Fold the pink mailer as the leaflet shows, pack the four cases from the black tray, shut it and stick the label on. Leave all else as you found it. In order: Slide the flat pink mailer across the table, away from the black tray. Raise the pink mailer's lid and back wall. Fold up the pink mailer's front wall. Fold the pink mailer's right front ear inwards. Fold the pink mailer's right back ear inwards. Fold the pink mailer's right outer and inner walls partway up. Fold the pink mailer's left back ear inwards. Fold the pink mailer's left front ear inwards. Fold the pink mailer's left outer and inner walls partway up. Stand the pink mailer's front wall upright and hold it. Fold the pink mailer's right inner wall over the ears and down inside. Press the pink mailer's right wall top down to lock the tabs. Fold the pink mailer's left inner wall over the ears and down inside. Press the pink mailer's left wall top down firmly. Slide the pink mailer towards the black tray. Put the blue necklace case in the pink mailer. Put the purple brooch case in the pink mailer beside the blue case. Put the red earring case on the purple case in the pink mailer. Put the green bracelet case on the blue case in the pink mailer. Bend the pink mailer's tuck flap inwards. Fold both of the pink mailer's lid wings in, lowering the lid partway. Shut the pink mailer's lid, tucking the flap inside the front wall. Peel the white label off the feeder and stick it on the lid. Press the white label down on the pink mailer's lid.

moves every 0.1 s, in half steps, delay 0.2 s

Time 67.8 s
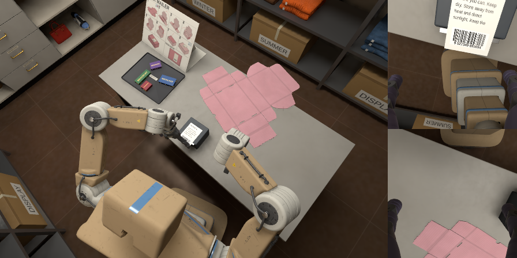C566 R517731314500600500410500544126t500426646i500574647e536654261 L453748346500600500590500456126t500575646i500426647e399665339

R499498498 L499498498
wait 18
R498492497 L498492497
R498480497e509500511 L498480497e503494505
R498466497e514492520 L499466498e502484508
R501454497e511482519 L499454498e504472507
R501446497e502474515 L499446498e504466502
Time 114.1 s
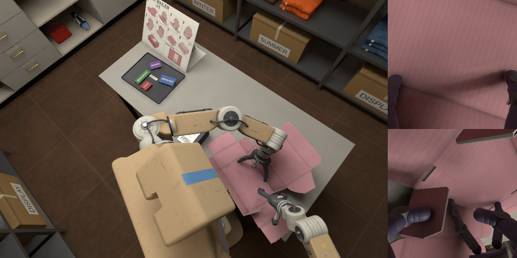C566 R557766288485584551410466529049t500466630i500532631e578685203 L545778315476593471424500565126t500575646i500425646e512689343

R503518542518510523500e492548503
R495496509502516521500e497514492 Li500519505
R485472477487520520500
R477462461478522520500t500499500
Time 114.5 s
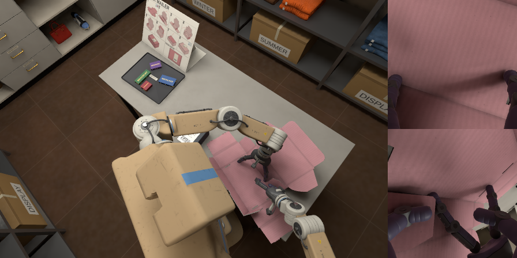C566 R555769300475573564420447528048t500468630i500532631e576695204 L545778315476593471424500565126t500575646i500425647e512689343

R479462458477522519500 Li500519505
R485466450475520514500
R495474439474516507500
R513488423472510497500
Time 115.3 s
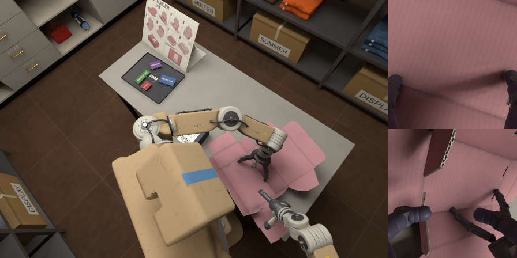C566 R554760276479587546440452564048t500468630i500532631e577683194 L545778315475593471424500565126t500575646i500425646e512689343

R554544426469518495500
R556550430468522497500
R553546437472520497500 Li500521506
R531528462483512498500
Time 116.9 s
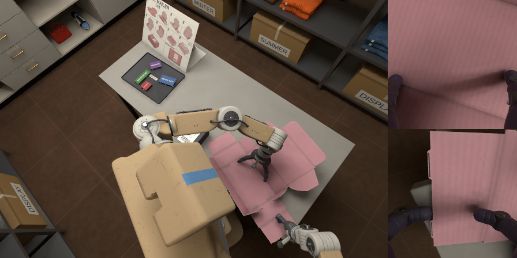C566 R571781250491599515451483586048t500468630i500532631e577684193 L545778315476593471424500565126t500576646i500426647e512689343

R491496513
R493494510t500504500 Li500521506
R494492508t500506500
R495488506t500508499
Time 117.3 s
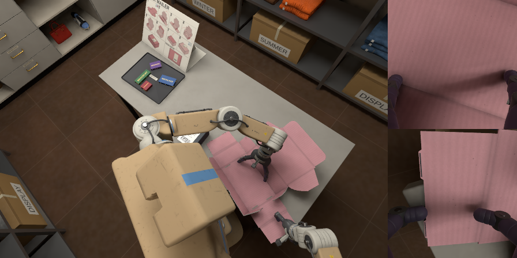C566 R571781252492599514451483586054t500462630i500532631e577685195 L545778315476593471424500564126t500576646i500426647e512689343

R495486506t500509499
R494484508t500510498 Li500521505
R494480508t500510497
R493478510t500511497
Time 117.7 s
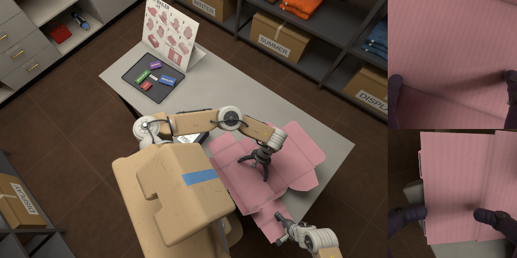C566 R570779252492599514451483586053t500463632i500532631e577684195 L545778315476593471424500565126t500576646i500426647e512689343

R493476514t500511496 Lt500488504
R492474516t500511497
R490472520t500512497
R488470523 Lt500487504i500519505
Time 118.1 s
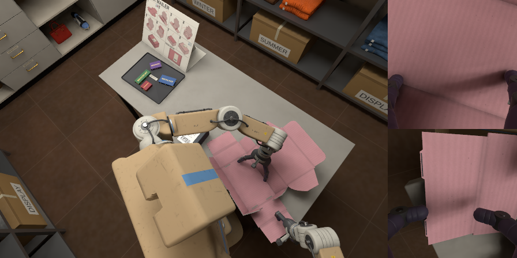C566 R570775252492599514451484586052t500464631i500532631e577682195 L545778315476593471424500565126t500576646i500427647e512689344

R484470526t500512499
R483472529t500512499
R484476528
R496486507505498503500 Lt500486505i500518506
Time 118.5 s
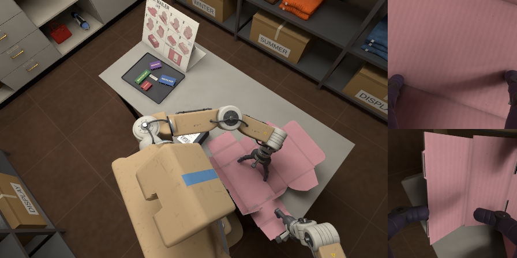C566 R568769255492599514452484586051t500465631i500532631e577678197 L545778315476593471424501565126t500577645i500428647e512688344

R511502479t500509501 Li500517506
R523530460505500503500t500505502
R522552457505500503500t500495501
R512556472507500504500t500492499e493532470 Li500518505
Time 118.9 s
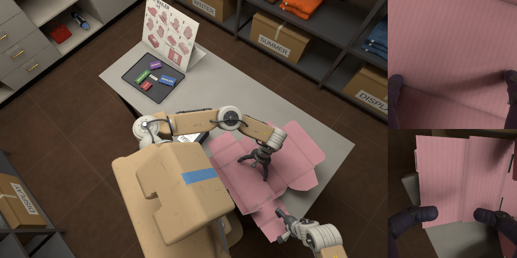C566 R569768254491598516451482585040t500476631i500532631e577677195 L545778316476593471424500565126t500575646i500427647e512688343

R500546496509500505500e496528487
R488522519514500507500t500495499e497522489
R479500532521500511500 Li500517504
R477486535527500514500 Li500516504
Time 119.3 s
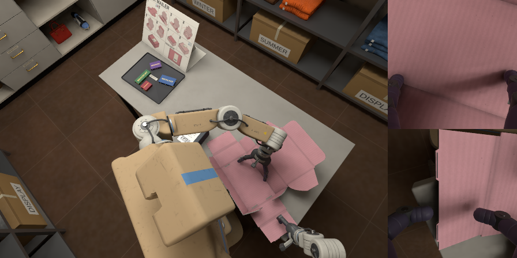C566 R571779250487597521452475584047t500469631i500532631e576684188 L545778315476593471424501565126t500576646i500427647e512688344

R481482533527500514500
R488486519518500509500 Lt500487504
R495494506
Li500515504
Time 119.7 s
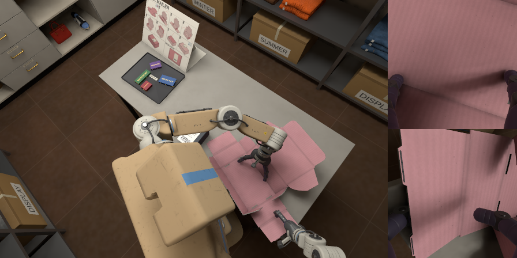C566 R567777257478590538455456578049t500467631i500532631e574687183 L545778315476593471424500565126t500576646i500427647e512689344

Rt500501499
R496494503502500501500
R493476510509500505500
R488458519519500512500 Li500515505
R485448524526500516500
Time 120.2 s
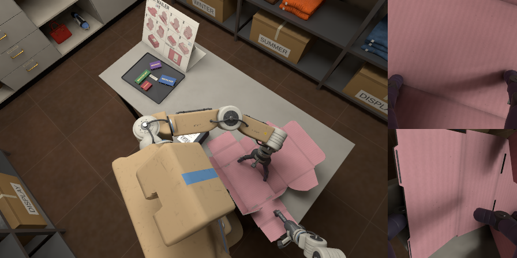C566 R567776258477589540456454577049t500467630i500532631e574688182 L545778315476593471424500565126t500575646i500427647e512689343

R480448530531500518500
R475456539528500515500
R472466546521500511500
R467476555507500504500t500502500
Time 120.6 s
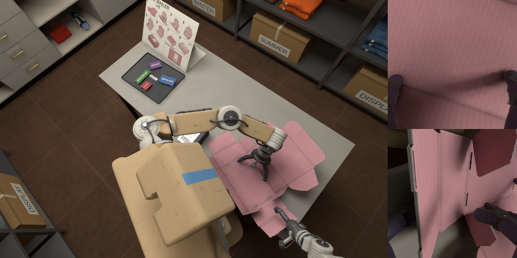C566 R564767263468578554462437567049t500467630i500532631e572688176 L545778315476593471424500565126t500575646i500427647e512688344

R465484559491500495500e523490557
R465490559480500490500e527482579 Li500514504
R465498559477500488500e524480589
R467508555476500485500t500497504
